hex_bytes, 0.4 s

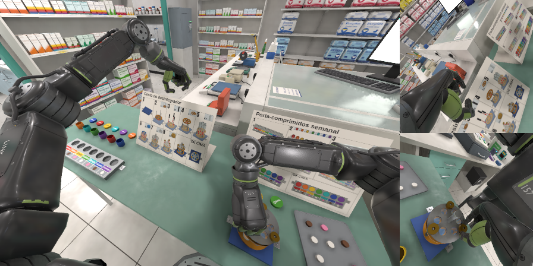R 133 438 122, 0 100 0, 8 0 -100, 9, tips 14 30 124, 16 63 125, 7 45 69, -10 42 61, -22 41 56. L -88 232 522, 1 100 0, -87 0 -49, 16, tips 17 -25 107, 17 -69 108, 7 -44 74, -10 -41 66, -21 -39 60. Base. Camera 553, 0 65 76, 100 0 0

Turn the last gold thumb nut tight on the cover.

800800800800800800D777B478981582487D813800800800800800800800800800800800800800800800D42800800800800800800800800800800800800800800800800800800
